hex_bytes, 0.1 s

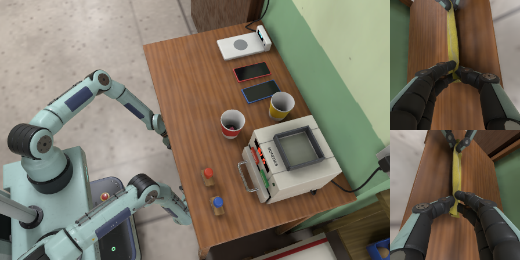R 24 1621 498, 24 63 74, 78 -58 23, 0, tips 0 -10 177, 15 8 178, -15 8 178. L -31 1621 681, 62 72 -31, -78 58 -23, 0, tips 0 11 177, 15 -5 179, -15 -6 178. Camera 1878, 1 89 45, 100 -1 0

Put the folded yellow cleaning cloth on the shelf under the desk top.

80D7F27F0800800800E6B80077182580087C81880087B8188078127F2800800800E6680088B81E800780811800782811
